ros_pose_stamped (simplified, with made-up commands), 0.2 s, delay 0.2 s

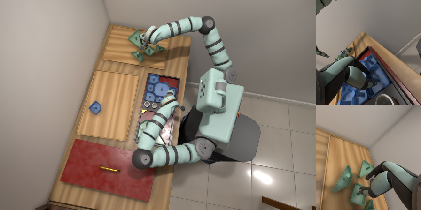R 679 -230 127, 0 0 -100, 82 -57 -1, 13, tips 13 21 104, 13 57 106, 6 36 62. L 399 2 44, -1 1 -100, -32 95 1, 4, tips 13 -27 105, 13 -48 106, 5 -37 54. Base. Camera 352 363 978, 10 -30 -95, -92 -40 3
right_pose: {position: {x: 0.6791, y: -0.2297, z: 0.1273}, orientation: {x: -0.886, y: -0.464, z: 0.000, w: 0.003}}
right_gripper: {position: 0.0131}
right_thumb: {thumb_x: 0.0127, thumb_y: 0.0212, thumb_z: 0.1043}
right_index: {index_x: 0.0127, index_y: 0.0574, index_z: 0.1057}
right_middle: {middle_x: 0.0057, middle_y: 0.0364, middle_z: 0.0617}
left_pose: {position: {x: 0.3985, y: 0.0023, z: 0.0438}, orientation: {x: 0.165, y: -0.986, z: -0.007, w: 0.002}}
left_gripper: {position: 0.0035}
left_thumb: {thumb_x: 0.0130, thumb_y: -0.0267, thumb_z: 0.1049}
left_index: {index_x: 0.0132, index_y: -0.0482, index_z: 0.1061}
left_middle: {middle_x: 0.0055, middle_y: -0.0374, middle_z: 0.0544}
base: {forward: 0.0000, left: 0.0000, turn_left: 0.000}

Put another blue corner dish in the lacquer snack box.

right_pose: {position: {x: 0.6795, y: -0.2297, z: 0.1271}, orientation: {x: -0.886, y: -0.464, z: 0.001, w: 0.002}}
right_gripper: {position: 0.0133}
right_thumb: {thumb_x: 0.0128, thumb_y: 0.0208, thumb_z: 0.1043}
right_index: {index_x: 0.0125, index_y: 0.0574, index_z: 0.1057}
right_middle: {middle_x: 0.0057, middle_y: 0.0366, middle_z: 0.0610}
left_pose: {position: {x: 0.3987, y: 0.0024, z: 0.0434}, orientation: {x: 0.165, y: -0.986, z: -0.007, w: 0.001}}
left_gripper: {position: 0.0143}
left_thumb: {thumb_x: 0.0128, thumb_y: -0.0180, thumb_z: 0.1049}
left_index: {index_x: 0.0122, index_y: -0.0584, index_z: 0.1051}
left_middle: {middle_x: 0.0055, middle_y: -0.0364, middle_z: 0.0564}
base: {forward: 0.0000, left: 0.0001, turn_left: 0.000}
